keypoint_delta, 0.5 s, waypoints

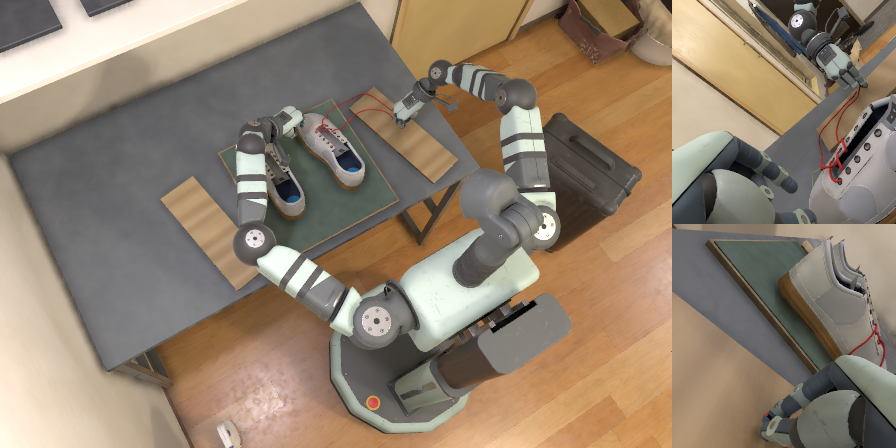R 287 1469 857, 0 100 -1, -87 0 -50, 0, tips 12 36 105, 15 42 105, 5 37 54, -9 35 48. L -17 1342 760, 20 96 21, -59 29 -76, 9, tips 13 -24 105, 13 -55 106, 5 -37 62, -8 -34 55. Base. Camera 2260, 6 94 35, 100 -6 0

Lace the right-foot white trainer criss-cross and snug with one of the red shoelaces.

R500502497503500503503500503t501510497i500491497m500500500r500500500 L500500500503498503498501497t500500500i500500500m500500500r500500500 B500500500
